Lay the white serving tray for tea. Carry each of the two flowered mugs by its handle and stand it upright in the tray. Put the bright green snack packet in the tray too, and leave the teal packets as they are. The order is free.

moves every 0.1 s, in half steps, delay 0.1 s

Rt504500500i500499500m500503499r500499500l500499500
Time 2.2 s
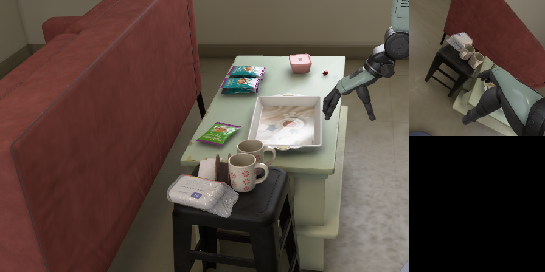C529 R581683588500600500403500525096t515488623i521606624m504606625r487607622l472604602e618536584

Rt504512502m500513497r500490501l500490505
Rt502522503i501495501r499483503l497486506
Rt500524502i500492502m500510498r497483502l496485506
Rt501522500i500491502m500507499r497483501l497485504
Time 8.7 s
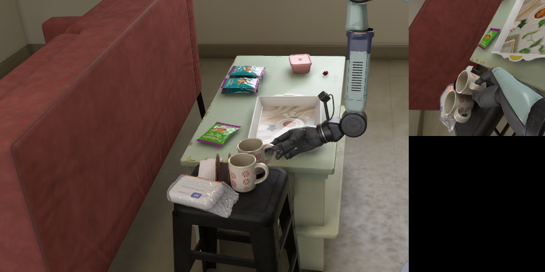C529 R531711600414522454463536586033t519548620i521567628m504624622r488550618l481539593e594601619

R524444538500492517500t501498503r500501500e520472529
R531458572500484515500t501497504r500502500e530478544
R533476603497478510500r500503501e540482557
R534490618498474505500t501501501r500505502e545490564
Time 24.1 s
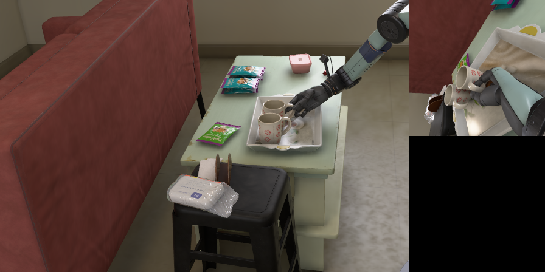C529 R557724687443512419430545556032t520545623i522561627m504624622r489548617l481539593e630641650

R500500500499500498500t500501499r500502501
Rt501501498m500499499
Rm500498500
Rt503491502i500508501
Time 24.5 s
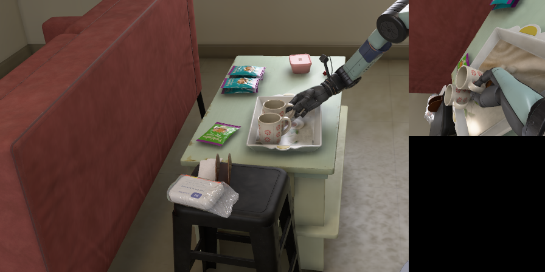C529 R557724687443512419431546556033t519543623i522559627m504623622r489550618l481539593e630640650

Rt507477502i500510501
Rt511475501i499509500
Rt501477500i500511500m501500500
Rt495490500i501513500m500501500
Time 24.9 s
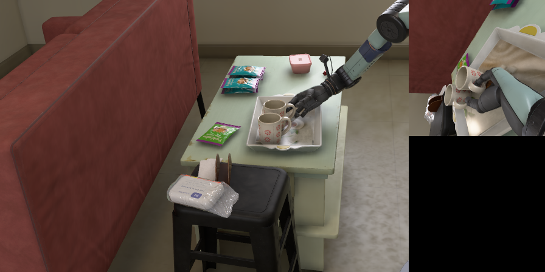C529 R557724687443512419431546556055t526525625i522568627m504623622r489550618l481539593e630640650

Rt492498501i502512501
Ri502512500
Rt498503500i502513500
Ri502513499
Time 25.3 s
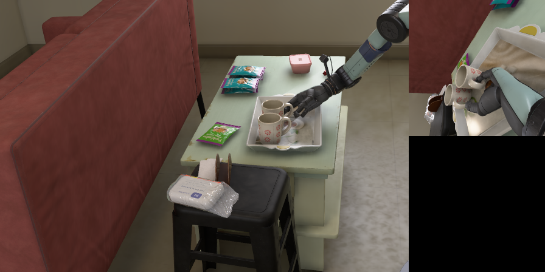C529 R557724687443512419431546556071t521516625i523580628m504624622r489550618l481539593e630640650

Ri501508500
Ri500499500
Ri499493500
Ri499493500
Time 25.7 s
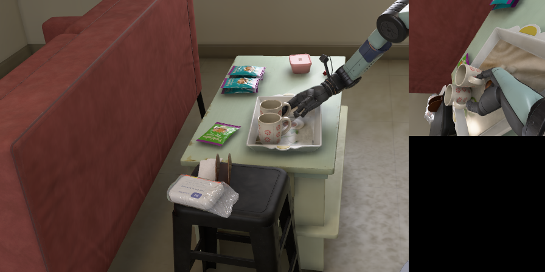C529 R557724687443512419431546556073t520518625i524590627m504624622r489550618l481539593e630640650

hold
hold
hold
R501496514
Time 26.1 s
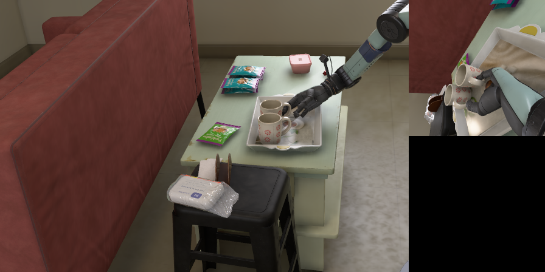C529 R557724687443512419431546556071t520518625i523584627m504624622r489550618l481539593e630640650

R507488529
R520474546
R528460549502500499500t499501500
R520442539511498496500t499502500
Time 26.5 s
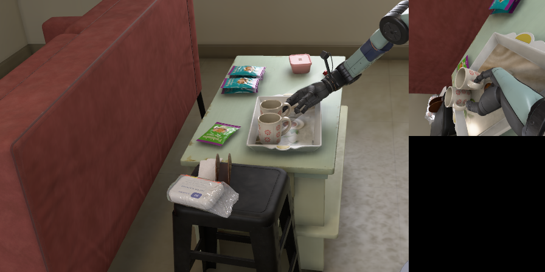C529 R559722692443512419431546556071t520518625i523584627m504624622r489550618l481539593e632642651

R499426520521494494500
R472420494532490489500
R451424474538486487500
R438430464542484486500
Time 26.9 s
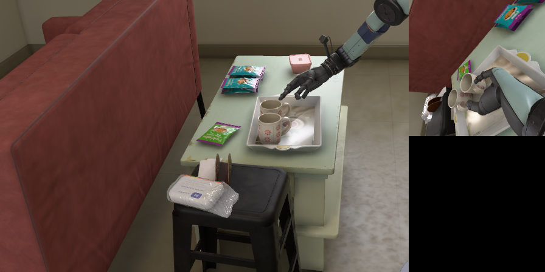C529 R558710695446525419431541559069t519520625i523584627m504624622r489550618l481539593e628628653

R434432459542484487500
R434436459542486487500
R432442460542486487500
R432452460542486486500
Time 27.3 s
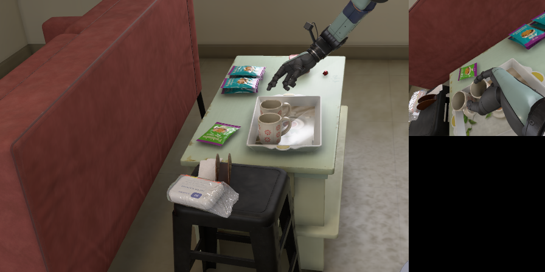C529 R549701689455546423428533562069t519520625i523584627m504624622r489550618l481539593e614607645

R432460460542486486500
R434470458540486486500
R434480458540486486500
R434492458540486486500
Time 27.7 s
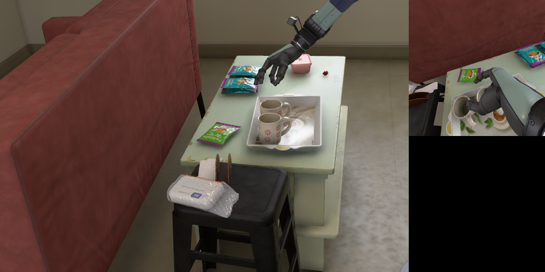C529 R536694682467569436425522563069t519520625i523584627m504624622r489550618l481539593e604595632

R432502458542486486500
R431512456542486487500
R433522456542486487500
R433532456542486487500
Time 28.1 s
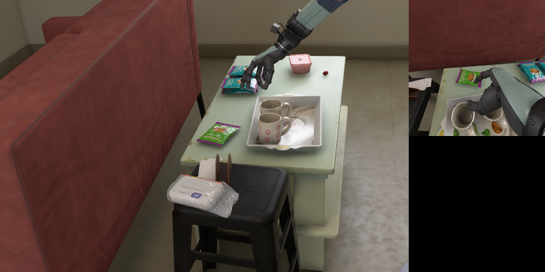C529 R525695675478585453421513560069t519520625i523584627m504624622r489550618l481539593e596591619

R434540458542486486500
R433544456542486486500
R434548458542486487500
R434560459539488489500
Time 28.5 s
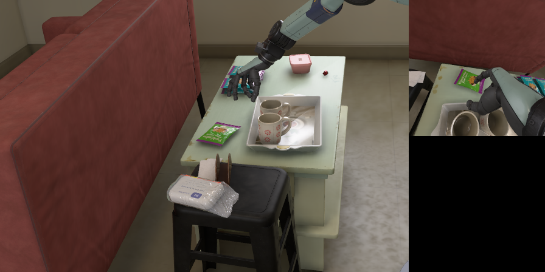C529 R515701670488595471418507556069t519520625i523584627m504624622r489550618l481539593e590596607

R438574469535490490500
R450588481525492492500
R463590493516496496500
R477578503
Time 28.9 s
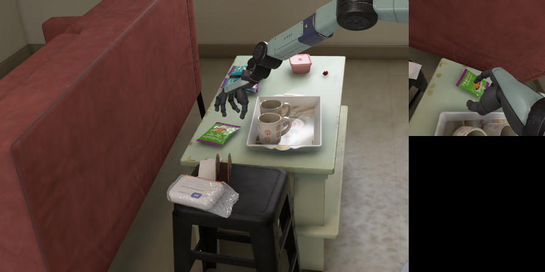C529 R504715665496600493414501551069t519520625i523584627m504624622r489550618l481539593e586610598

R486560503
R493534503
R496516501
R498504501500500500500
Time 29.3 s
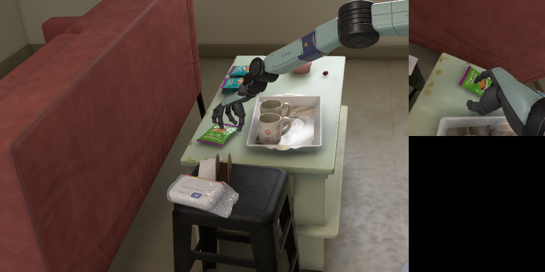C529 R502724665497600494414500551069t519520625i523584627m504624622r489550618l481539593e587623600

hold
hold
Rt507491500i498512498m500508497r499511503l497506506
Rt513476500i498516498r500510502l497510507
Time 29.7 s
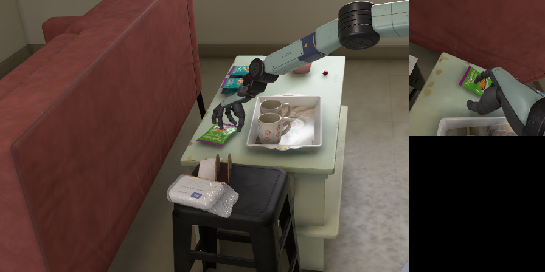C529 R501725665497600494414500551069t519520625i523584627m504624622r489551619l480539594e588624600

Rt512474499i499517497r501513504l497510507
Rt513476496i501516496r501516504l498511506
Rt513479492i501516494r500516503l499512505
Rt514484492i501516494r499516502l500513504
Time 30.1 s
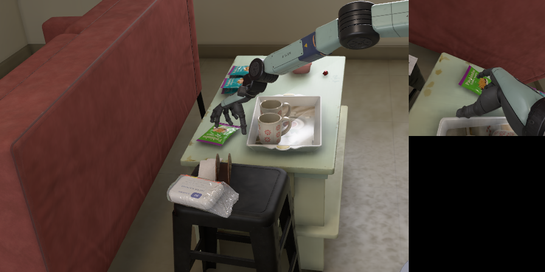C529 R501725665497600494414500551096t535491623i522606623m504631619r489569624l476552603e588624600

Rt514490493i501515492r499517501l501513503
Rt513496495i501512493r499517500l500513502
Rt515500494r499517499l499513501
Rt517502494r499517497l498513500
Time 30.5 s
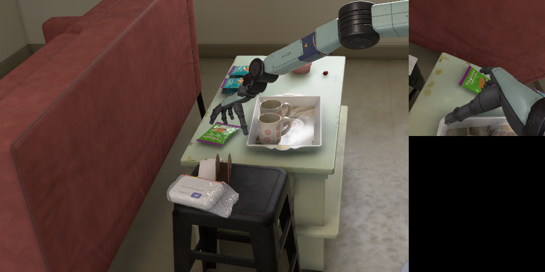C529 R501725665497600494414500551096t553478614i524624614m504631619r488590625l477569607e588624600

Rt517502493r499517496l498513500
Rt514502494r499516495l498513499
Rt515502492r499516494l497513498
R501502502t515503491r499516493l497513497
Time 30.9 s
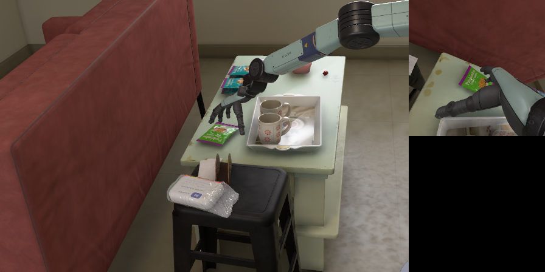C529 R501725665497600494414500551096t573481606i524626613m504631619r486611620l474586607e588624600

R502514506t514503491r499514493l497513496
R504528509498500501500t514504489l497513495
R506536510t513505489l498511495
R506538509497500503500t513505488l498509496
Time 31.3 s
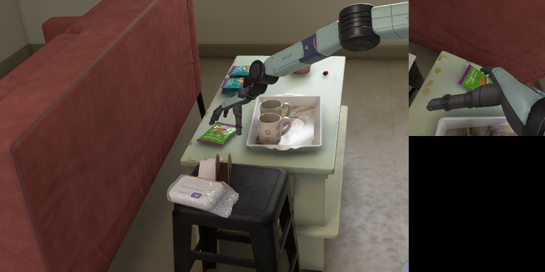C529 R502726666497600494414500551096t589485595i524626613m504631619r485627613l470600603e588626601

R502530506t512505487l499506497
R501526504t511506487l499505497
R499520503t510506487l498506496
R501518502t509506486
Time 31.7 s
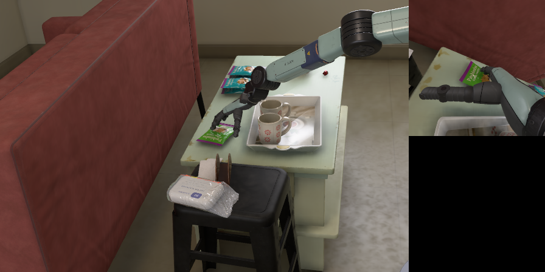C529 R502732667495600493414500551096t605491579i524626613m504631619r485628612l468610598e590631605

Rt508506486
R499504498t507507486
Rt506506488
Rt505505489
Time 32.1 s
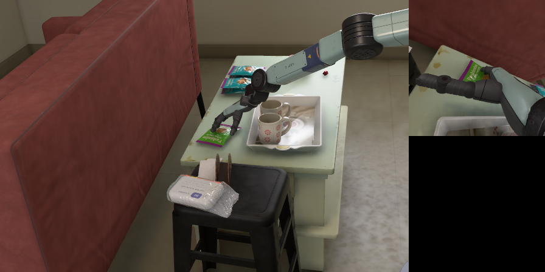C529 R502734667495600493414500551096t617500560i524626613m504631619r485628612l467615594e591634606

hold
hold
R500506500503500497500
R499510498507500495500
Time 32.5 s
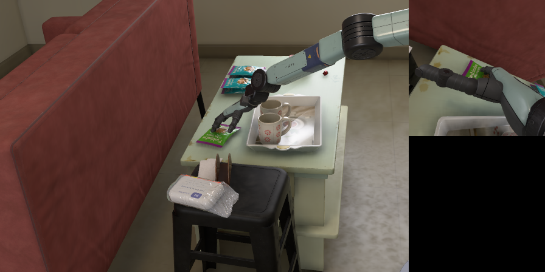C529 R502734667495600493414500551096t620504551i524626613m504631619r485628612l467615595e591634606

R499514498510500494500
R499512496509500494500
hold
hold
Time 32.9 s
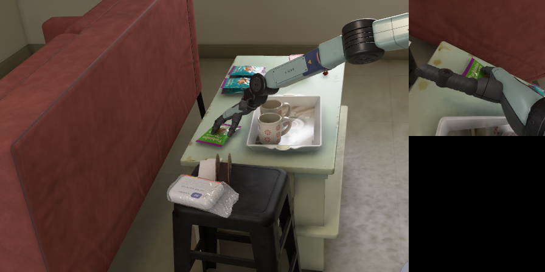C529 R502736667499600498414500551096t620504550i524626613m504632618r485628612l467615595e592637604

R500502500502500499500
hold
hold
hold
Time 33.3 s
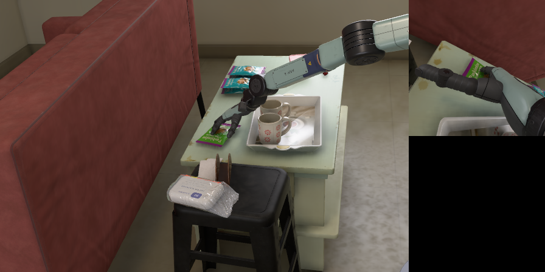C529 R502737667499600499414500551096t620504550i524626613m504632618r485628612l467615595e592637603

hold
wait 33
R507502497499492498500
R512502491499486496500
R517502484498476494500
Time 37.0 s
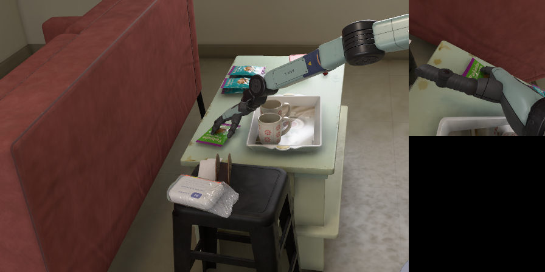C529 R502737667499600499413500550096t620504550i524626613m504632618r485628612l467615595e592637603

R518498476497468493500
R521496472497460493500
R522496470497458493500
R522494470497456493500
